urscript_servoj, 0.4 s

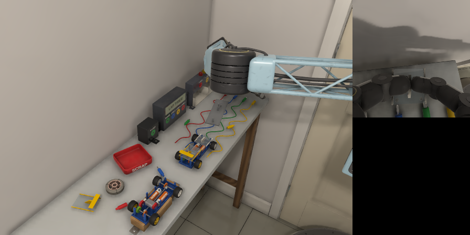R joints -32 92 -74 90 55 57 137, 710 -274 31, -24 -56 -79, -97 6 25, 0, tips 0 -14 157, 30 106 170, 0 9 160, -30 106 171. Torso joints 546. Camera 140 865 730, 54 -61 -58, -74 -67 1
servoj([-0.5659, 1.6062, -1.2998, 1.5630, 0.9652, 0.9991, 2.3921])
rq_move(255)
set_thumb([0.000, -0.014, 0.157])
set_index([0.030, 0.106, 0.170])
set_middle([0.000, 0.009, 0.160])
set_ring([-0.030, 0.106, 0.171])
set_torso([0.546])

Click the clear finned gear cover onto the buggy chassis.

servoj([-0.6654, 1.4732, -1.3012, 1.7142, 1.0173, 0.9829, 2.1858])
set_thumb([0.000, -0.011, 0.156])
set_index([0.030, 0.106, 0.171])
set_middle([0.000, 0.006, 0.159])
set_ring([-0.030, 0.105, 0.171])
